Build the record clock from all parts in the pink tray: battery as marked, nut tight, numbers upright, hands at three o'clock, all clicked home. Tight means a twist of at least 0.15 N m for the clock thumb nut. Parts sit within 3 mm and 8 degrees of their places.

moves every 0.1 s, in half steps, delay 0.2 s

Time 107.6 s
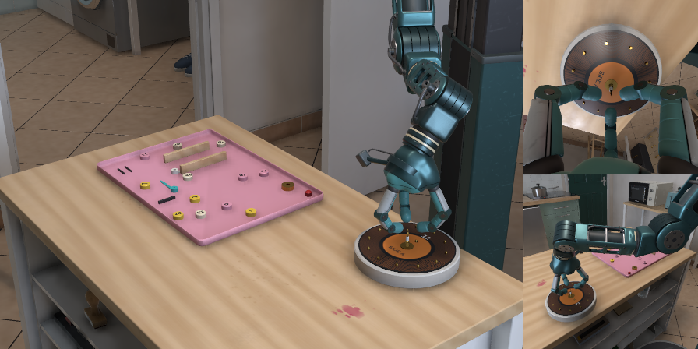C526 R561695590500600500586500552031t500477637i520512636m479512636e573637665

hold
R488490516500504500500t500505500i496498500m504498500
R474484535500508500500t500508496i491495495m509495495
R450488568500514500500t500503500i498499500m501499500
R432496592500520500500t500502499i496498498m504498498
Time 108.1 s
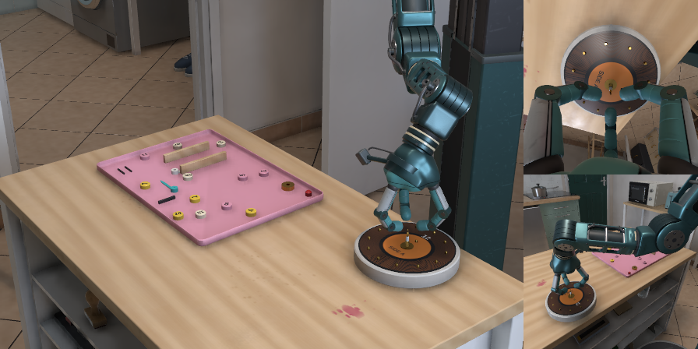C526 R560693592500600500587500550026t500479636i519511636m481511636e572639668

R425500606500524500500t500509494i487493491m513493491
R425500606500524500500t500501499i497499499m502499499
R423500605500522500500t500496503i504503504m496502504
R423500605502522501500
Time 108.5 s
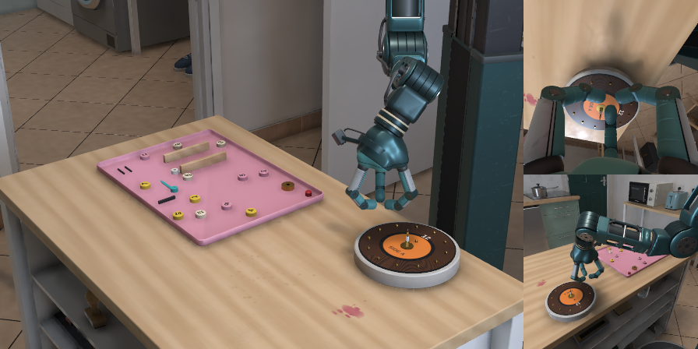C526 R549692607500600500592500539012t500485634i512507633m488507633e569644680

R425500606502524501500
R425502606502524501500
R423502605502522501500
R424500603502522501500
